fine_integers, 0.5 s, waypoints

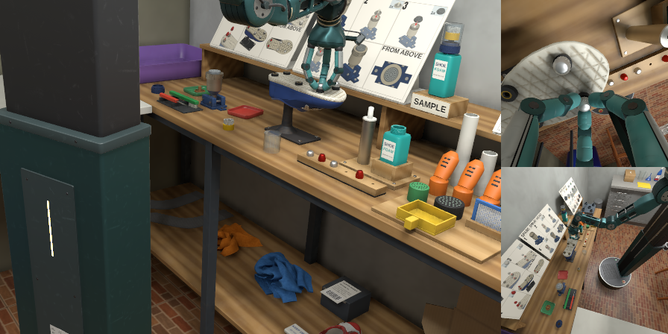R 596 -123 179, -12 -3 -99, -96 -25 12, 13, tips 0 -15 151, 13 7 152, -13 7 152. Base. Camera -696 -640 504, 81 44 -38, 50 -86 6
59579,-12302,17854,24114,-18597,-1217,1292,0,-1468,15150,1272,734,15164,-1292,746,15174,0,0,0

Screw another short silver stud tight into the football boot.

59603,-12302,17942,20997,-22300,-1250,0,0,-564,14717,72,-8,14447,-72,-8,14442,23,0,-2
